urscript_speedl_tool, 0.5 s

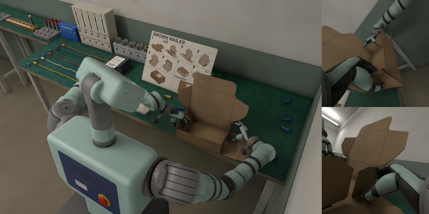R 288 1009 849, -61 61 51, 9 -58 81, 59, tips 20 9 104, 18 80 105, 3 80 105. L 46 988 879, 15 99 -1, -99 16 3, 23, tips 13 -22 104, 18 -53 104, 4 -61 104. Base. Camera 1037, -4 70 72, 100 5 0

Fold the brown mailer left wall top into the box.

speedl(in_tool([-0.003, 0.000, 0.000, 0.00, 0.00, 0.00]), a=5) # right
rq_move(3) # right
set_thumb([0.011, -0.002, 0.000]) # right
set_index([0.000, 0.000, 0.000]) # right
set_middle([0.000, 0.000, 0.000]) # right
speedl(in_tool([-0.008, 0.007, 0.048, -0.37, -0.01, 0.22]), a=5) # left
rq_move(163) # left
set_thumb([0.000, 0.012, 0.001]) # left
set_index([0.001, -0.008, 0.000]) # left
set_middle([-0.002, 0.001, 0.000]) # left
set_base([0.000, 0.000, 0.000])
